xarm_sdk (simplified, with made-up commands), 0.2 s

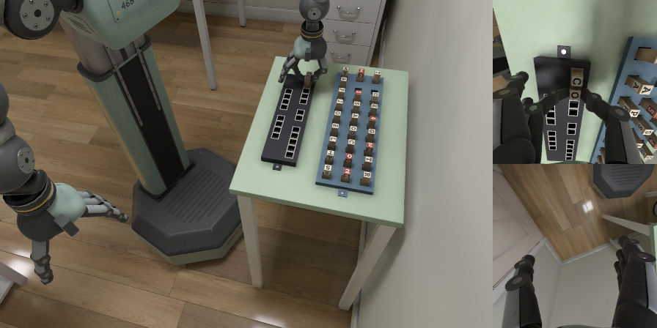R 391 -466 233, 0 0 -100, 0 100 0, 126, tips 0 -75 145, 23 74 147, 0 74 147, -23 74 147. L 398 296 42, -1 0 -100, 93 36 -1, 12, tips 0 16 144, 23 -77 145, 0 -14 146, -23 -77 145. Base. Camera 811 -484 803, -40 44 -81, 80 59 -7
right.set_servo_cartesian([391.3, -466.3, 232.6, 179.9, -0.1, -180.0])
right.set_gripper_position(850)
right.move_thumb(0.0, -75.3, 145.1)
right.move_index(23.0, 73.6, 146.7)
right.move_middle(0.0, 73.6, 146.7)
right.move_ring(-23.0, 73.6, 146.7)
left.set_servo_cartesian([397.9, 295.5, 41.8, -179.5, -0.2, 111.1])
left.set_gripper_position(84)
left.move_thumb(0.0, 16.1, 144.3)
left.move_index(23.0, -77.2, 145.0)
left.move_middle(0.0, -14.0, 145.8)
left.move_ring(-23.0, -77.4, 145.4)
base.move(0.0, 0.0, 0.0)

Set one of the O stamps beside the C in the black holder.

right.set_servo_cartesian([391.2, -466.2, 232.7, 180.0, -0.1, -180.0])
left.set_servo_cartesian([397.8, 295.6, 37.8, -179.5, -0.1, 111.2])
left.set_gripper_position(0)
left.move_thumb(0.0, 8.1, 141.6)
left.move_index(23.0, -77.3, 145.0)
left.move_middle(0.0, -3.1, 141.3)
left.move_ring(-23.0, -77.3, 145.5)
